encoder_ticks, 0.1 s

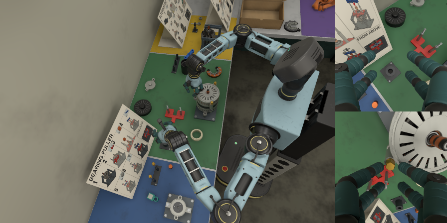R joints 91 20 -86 90 -88 89 84, 473 -9 179, 1 8 -100, -97 24 1, 21, tips 19 -18 131, 19 19 131, -19 19 131, -19 -19 131. L joints 81 91 -75 126 -95 53 -78, 494 299 236, 61 -28 -74, -42 -91 0, 47, tips 19 32 131, 19 -32 131, -19 -32 131, -19 32 131. Torso joints 704. Base. Camera 168 585 1198, 32 -36 -88, -87 -48 -12
3082,2277,1071,3074,1042,3066,3004,21,19,-18,131,19,19,131,-19,19,131,-19,-19,131,2973,3085,1191,3482,970,2653,1166,47,19,32,131,19,-32,131,-19,-32,131,-19,32,131,704,0,0,2048

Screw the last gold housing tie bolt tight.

3073,2274,1081,3071,1064,3089,2597,21,18,-19,131,19,18,131,-19,18,131,-19,-19,131,2973,3085,1191,3482,970,2653,1166,47,19,32,132,19,-32,131,-19,-32,131,-19,32,131,704,0,0,2048
